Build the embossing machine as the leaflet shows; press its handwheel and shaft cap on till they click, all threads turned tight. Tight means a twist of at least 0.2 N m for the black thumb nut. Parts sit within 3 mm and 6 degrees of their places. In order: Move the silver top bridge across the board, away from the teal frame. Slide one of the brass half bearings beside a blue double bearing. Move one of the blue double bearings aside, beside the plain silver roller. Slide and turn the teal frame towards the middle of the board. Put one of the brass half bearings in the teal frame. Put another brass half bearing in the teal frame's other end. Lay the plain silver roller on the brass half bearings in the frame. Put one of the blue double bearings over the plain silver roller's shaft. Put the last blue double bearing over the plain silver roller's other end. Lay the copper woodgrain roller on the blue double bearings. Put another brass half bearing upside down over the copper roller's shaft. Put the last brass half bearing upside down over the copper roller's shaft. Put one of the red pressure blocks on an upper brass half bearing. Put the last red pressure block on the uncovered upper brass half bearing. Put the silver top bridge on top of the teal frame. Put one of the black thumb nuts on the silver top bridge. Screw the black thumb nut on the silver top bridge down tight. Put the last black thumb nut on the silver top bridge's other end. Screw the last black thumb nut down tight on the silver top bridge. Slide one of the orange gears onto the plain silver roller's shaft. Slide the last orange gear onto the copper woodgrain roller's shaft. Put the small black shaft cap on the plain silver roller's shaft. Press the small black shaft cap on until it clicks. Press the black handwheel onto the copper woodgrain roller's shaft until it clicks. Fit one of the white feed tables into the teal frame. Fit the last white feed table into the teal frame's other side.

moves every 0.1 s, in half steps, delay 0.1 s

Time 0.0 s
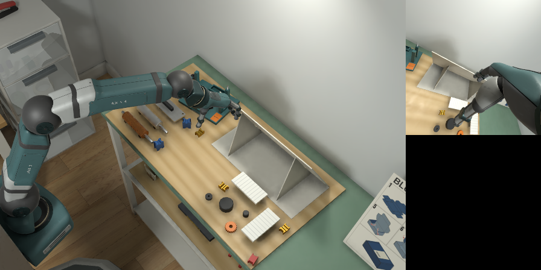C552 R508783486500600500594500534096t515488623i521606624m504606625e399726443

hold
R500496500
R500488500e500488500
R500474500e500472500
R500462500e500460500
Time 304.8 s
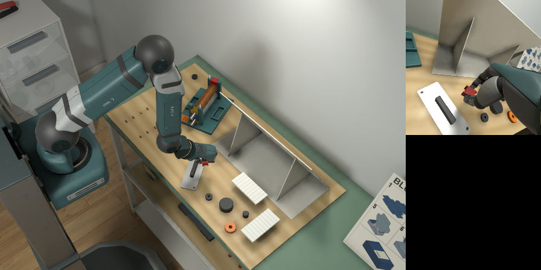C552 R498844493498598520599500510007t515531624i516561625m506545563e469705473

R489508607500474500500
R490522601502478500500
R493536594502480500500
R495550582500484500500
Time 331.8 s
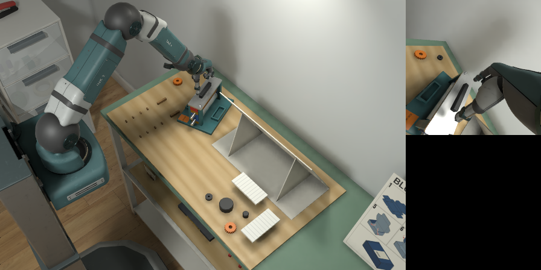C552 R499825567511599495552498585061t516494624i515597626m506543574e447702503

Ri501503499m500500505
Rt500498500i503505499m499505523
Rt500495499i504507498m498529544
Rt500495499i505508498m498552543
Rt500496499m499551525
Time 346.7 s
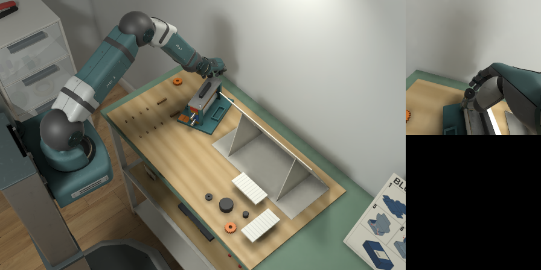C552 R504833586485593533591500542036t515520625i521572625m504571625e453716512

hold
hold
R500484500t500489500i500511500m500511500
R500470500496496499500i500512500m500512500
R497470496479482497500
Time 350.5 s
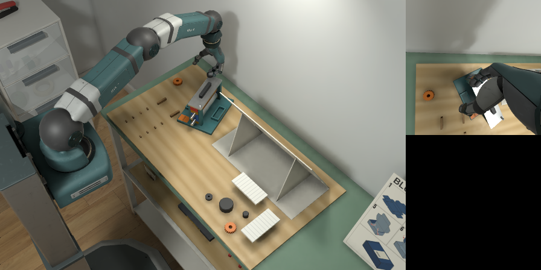C552 R498825588441580511579560486059t515509625i521583625m504584625e455734518

R508514513498612500500
R512514508500612500500m501507501
R513514506500612500500
R515514504498612500500i500513499
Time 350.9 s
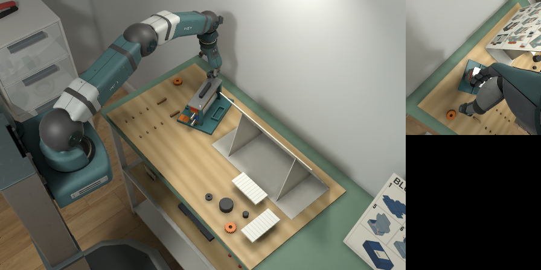C552 R501825592467580551545560434060t515509625i521584625m504585625e454730518

R514514502498612502500
R514514498500610500500
R513514496500606500500i500513499
R510504496500572500500
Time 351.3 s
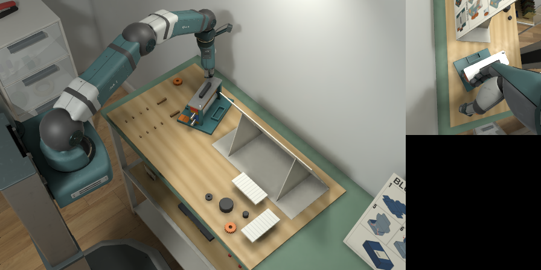C552 R505825593512580559484560422060t515509625i521584625m504585625e452731519

R504494497m501505501
R502494498
R499498496500498500500m500501500
R496500501500460500500i500504500m499496499
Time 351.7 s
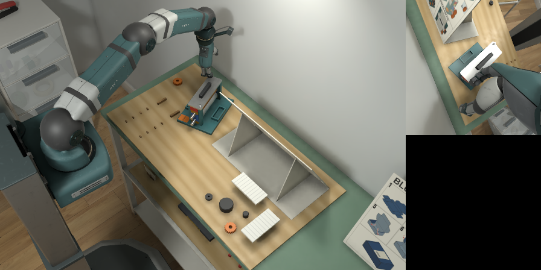C552 R507823592524580555468560427067t515509625i521592625m505590626e452731519

R490502504500416500500i500501500m499495499
R488502502502392500500i500499501
R488504500502386500500i501496501m500498500
R488502500502386500500i501495501
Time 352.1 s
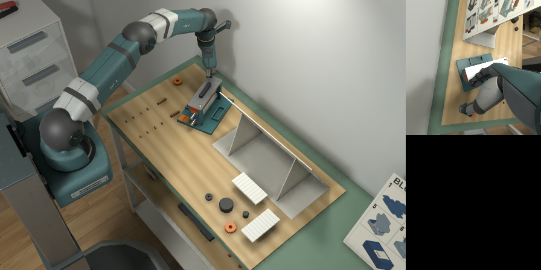C552 R503823592489580559514560421065t515509625i520592625m504585625e453729518

R487502496502386500500i501495500
R487502494502386500500i500495500
R490500489500386500500i500496500
R494498487500386500500
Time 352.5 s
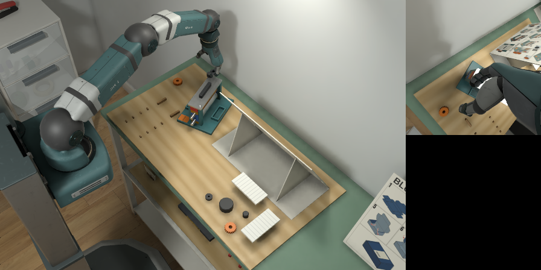C552 R499824591449580532567560457061t515509625i521586626m504585625e454730517

R495500485500384500500
R497500484500384500500
R499500484500384500500
R504500485500384500500
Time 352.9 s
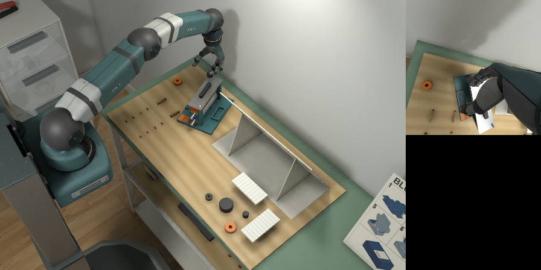C552 R497824586442580484577560521060t515509625i521585626m504585625e455735518

R506500487500382500500
R510500488500382500500
R512500490500382500500
R513500492500382500500
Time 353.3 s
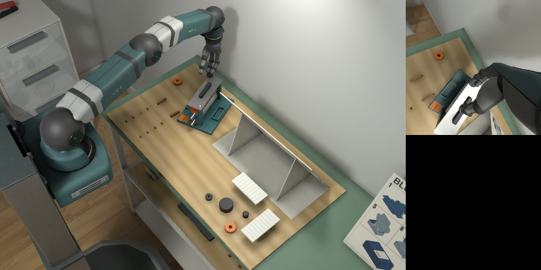C552 R500824582474580446535560572060t515509625i521585626m504585625e455741519

R513500494500382500500
R514500498500382500500
R514500502500382500500
R515500506500382500500
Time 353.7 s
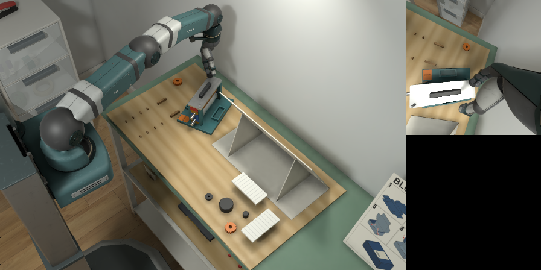C552 R505824581524580445469560574060t515509625i521585626m504585625e454744520

R513500508500382500500
R510500511500382500500
R508500513500382500500
R505498515500382500500
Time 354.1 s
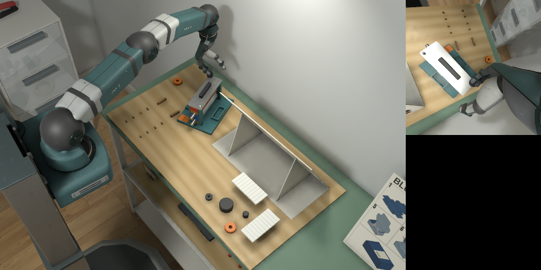C552 R509824584557580482424560524060t515509625i521585626m504585625e453740520

R502500514500382500500
R498498514500384500500
R496500513500390500500
R497502509500426500500
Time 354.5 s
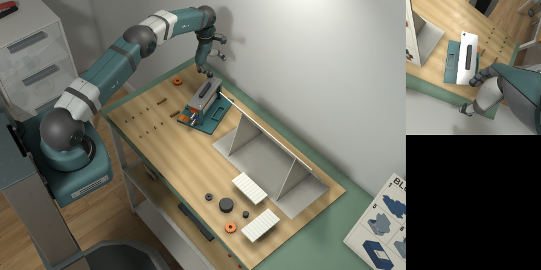C552 R509823589552580531432560459060t515509625i521584626m504585625e452734520

R499504504
R500510502
R500518500500500500500
hold
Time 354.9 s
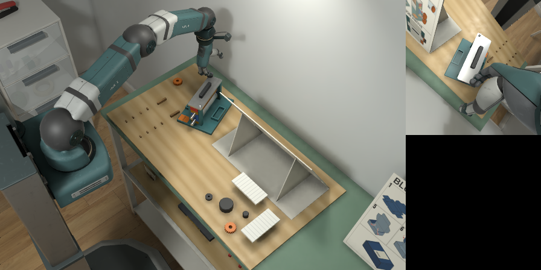C552 R508825590544580542442560445059t515509625i521583626m504584625e452733520

hold
R502512502i500504500
hold
R502512502500506500500i500505500m500503501
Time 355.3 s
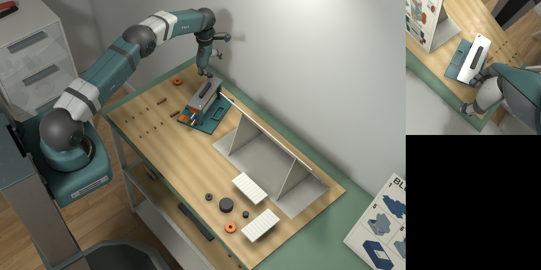C552 R508825590543580542442560444057t515509625i521581625m504582625e452734520

R504510497500542500500i500506500
R507510491500586500500i500507500m500504501
R506510487502612500500i500508500
R504510485502618498500m500505501
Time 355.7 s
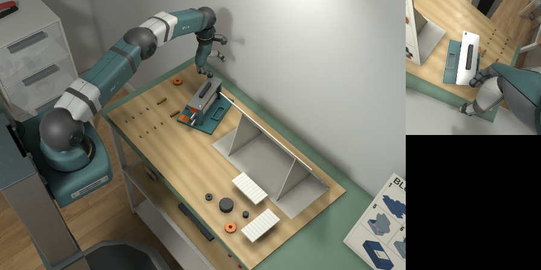C552 R509825588556580521425560471057t515509625i521581625m504583625e452736520

R500510486500618500500i500508499m500505500
R496510487500620500500i500509499
R492510487500620500500
R490510488500620500500i500509500m499505501
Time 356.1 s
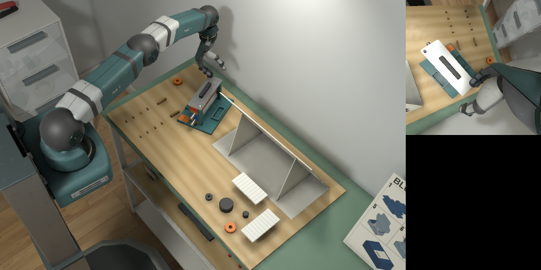C552 R508825583553580472429560537058t515509625i521582625m504583625e453743521

R488510492500622500500i500509500m499505501
R487510494500622500500i500510500
R486510498500620500500m500505501
R486510500500620500500
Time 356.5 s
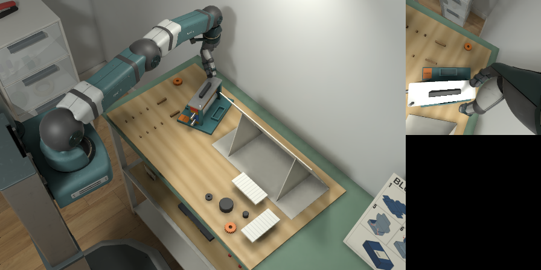C552 R504825580514580441482560578059t515509625i521583625m504584625e454747520

R487512504500622500500i500510500m500505501
R487510508500620500500
R490510512500620500500i500511500m499506501
R492510512498620502500
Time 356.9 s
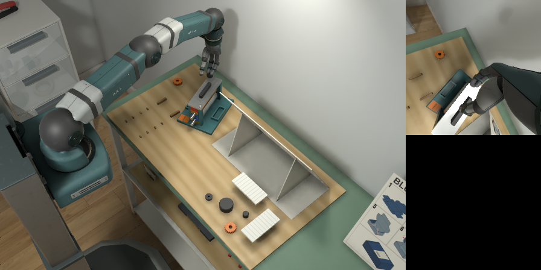C552 R499825582465580452547560565059t515509625i521583625m504584625e455743519

R494510513498620502500i500512500
R496512515498618500500
R500512514500618500500i501512500m500506501
R505512515500618500500
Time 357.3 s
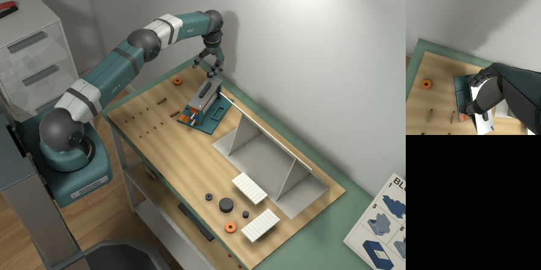C552 R497825587441580495580560508059t515509625i520583625m504584625e455736518

R506512513498618502500i501513500
R510512512498616502500
R512514510498616502500i502513499
R513514508498616502500
